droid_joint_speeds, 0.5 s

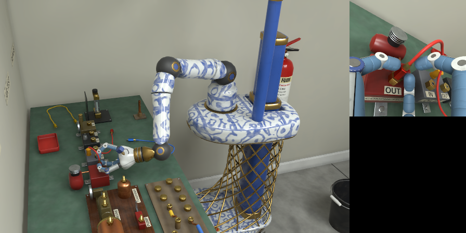R joints -23 68 28 91 48 -81 48, 654 285 904, 95 -20 -22, -18 -98 12, 23, tips 0 -20 132, 18 10 132, -13 11 131. Torso joints 558. Base. Camera 641 1475 1750, -21 -85 -48, -97 22 2

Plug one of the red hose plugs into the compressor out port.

[-0.01, -0.07, 0.03, 0.10, 0.04, -0.05, 0.01, 0.74, 0.000, -0.007, -0.001, 0.006, 0.004, -0.001, -0.016, 0.003, 0.001, 0.000, 0.000, 0.000, 0.000]
